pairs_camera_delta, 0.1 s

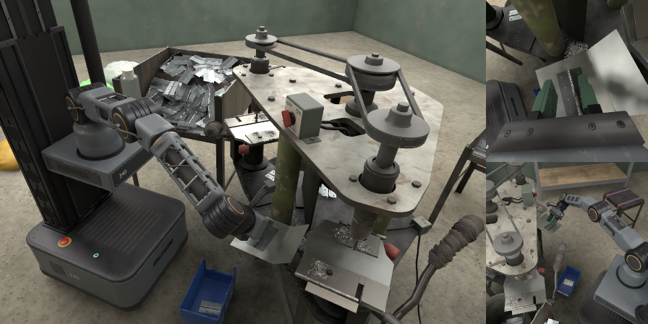R 47 158 862, 46 22 86, 76 39 -51, 36. Camera 1267, 3 -81 -59

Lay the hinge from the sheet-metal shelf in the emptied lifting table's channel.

position x=+6 y=+19 z=+6 rotation rx=-0.1 ry=+0.2 rz=+0.1 grip=-8
